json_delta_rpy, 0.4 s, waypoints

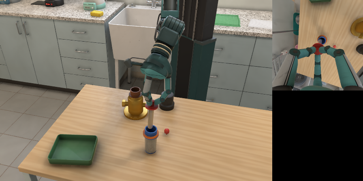R 497 405 1095, 19 7 -98, -91 -35 -21, 11, tips 0 -14 150, 11 7 150, -12 7 150. Base. Camera 939 950 1603, -47 -68 -55, -82 58 -1

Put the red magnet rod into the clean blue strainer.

{"arm": {"position": {"x": -0.9, "y": -3.2, "z": -49.4}, "rotation": {"roll": 0.4, "pitch": 1.8, "yaw": 0.0}, "grip": 0.14, "thumb": {"thumb_x": 0.0, "thumb_y": 26.0, "thumb_z": -17.0}, "index": {"index_x": -31.1, "index_y": -18.0, "index_z": -26.0}, "middle": {"middle_x": 31.1, "middle_y": -18.0, "middle_z": -27.1}}}
